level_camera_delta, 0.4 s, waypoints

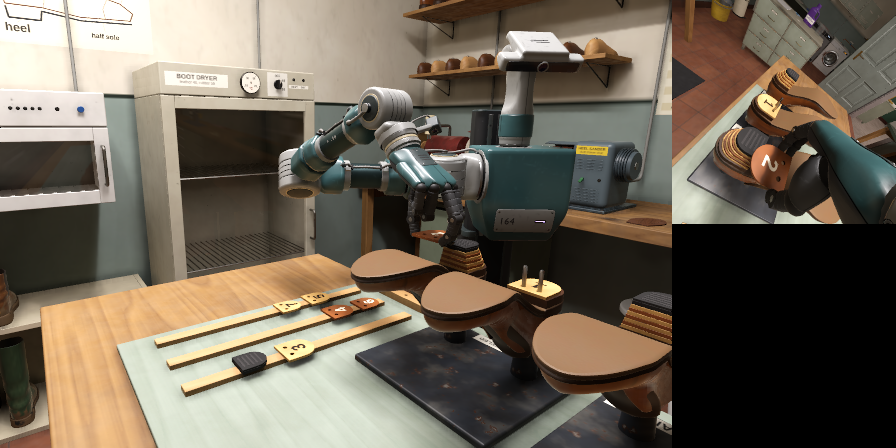R 156 173 675, 1 100 -1, 57 -1 -82, 52, tips 15 13 125, 24 79 125, 7 80 125, -10 42 57, -22 42 52. Base. Camera 1208, 0 23 97, 100 -1 0

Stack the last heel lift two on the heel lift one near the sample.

R564501402499501500485t500509499i500495500m500497500r500500500l500500500 B500500500
